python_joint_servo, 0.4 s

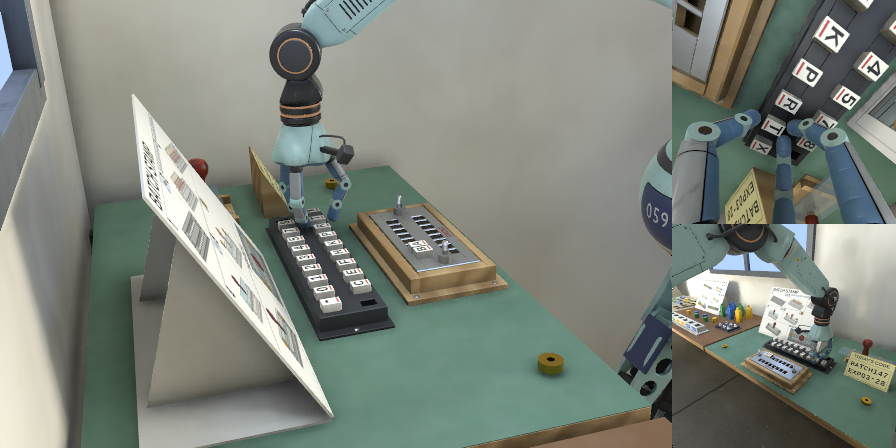R joints 17 52 68 3 53 -15, 589 -187 860, 1 0 -100, 100 -6 0, 27, tips 0 -39 147, 11 6 147, -11 6 147. Torso joints 283. Base. Camera 880 904 1307, -27 -88 -38, -95 32 -5
arm.servo_j([0.299, 0.905, 1.191, 0.052, 0.919, -0.268])
arm.gripper.move(0.027)
arm.move_thumb(0.000, -0.039, 0.147)
arm.move_index(0.011, 0.006, 0.147)
arm.move_middle(-0.011, 0.006, 0.147)
torso.move(0.283)
base.move(0.000, 0.000, 0.000)

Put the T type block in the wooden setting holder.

arm.gripper.move(0.019)
arm.move_thumb(0.000, -0.031, 0.148)
arm.move_index(0.010, 0.005, 0.147)
arm.move_middle(-0.009, 0.005, 0.147)
